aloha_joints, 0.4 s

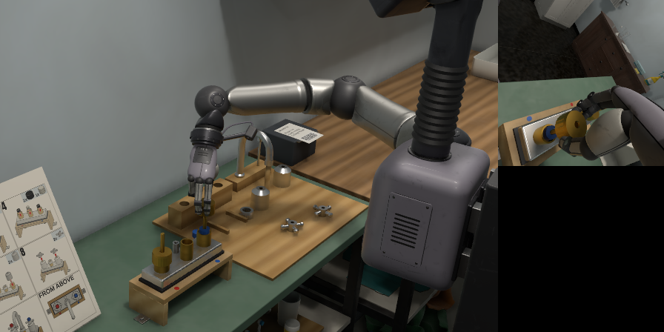R joints 91 37 90 89 -56 -72 -64, 467 -6 179, 0 0 -100, -36 93 0, 31, tips 13 17 104, 20 60 105, 5 60 106, -9 36 47. Torso joints 774. Base. Camera -210 1127 928, 41 -79 -45, -87 -49 7
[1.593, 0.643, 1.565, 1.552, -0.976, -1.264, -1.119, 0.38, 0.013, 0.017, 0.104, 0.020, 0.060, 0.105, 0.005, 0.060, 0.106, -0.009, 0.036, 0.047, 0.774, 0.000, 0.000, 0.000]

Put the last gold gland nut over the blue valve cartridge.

[1.540, 0.643, 1.524, 1.551, -1.004, -1.202, -1.162, 0.19, 0.015, 0.036, 0.099, 0.019, 0.050, 0.103, 0.005, 0.051, 0.103, -0.009, 0.036, 0.047, 0.774, 0.000, 0.000, 0.000]
